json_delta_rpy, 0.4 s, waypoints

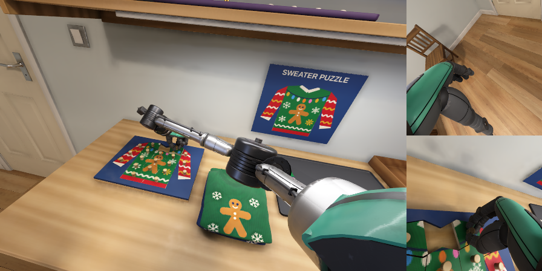R 661 -304 42, 4 -4 -100, 22 -97 5, 5, tips 15 36 124, 24 57 125, 7 56 125, -10 41 62, -22 40 56. L 300 520 166, 1 -1 -100, -91 -41 0, 96, tips 15 12 123, 21 -106 124, 4 -106 125, -13 -107 122, -28 -104 102. Base. Head -34 27. Camera 142 -51 494, 66 -50 -56, -55 -83 8

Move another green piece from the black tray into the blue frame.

{"right": {"position": {"x": -1.1, "y": -1.0, "z": -6.4}, "grip": 0.00, "thumb": {"thumb_x": 0.2, "thumb_y": 3.3, "thumb_z": -0.7}, "index": {"index_x": -0.6, "index_y": -2.8, "index_z": -0.9}, "middle": {"middle_x": 0.0, "middle_y": -0.2, "middle_z": 0.5}, "ring": {"ring_x": -0.1, "ring_y": -0.3, "ring_z": 0.6}, "little": {"little_x": 0.7, "little_y": -0.5, "little_z": 0.4}}, "left": {"position": {"x": 0.0, "y": 0.1, "z": 0.1}}}
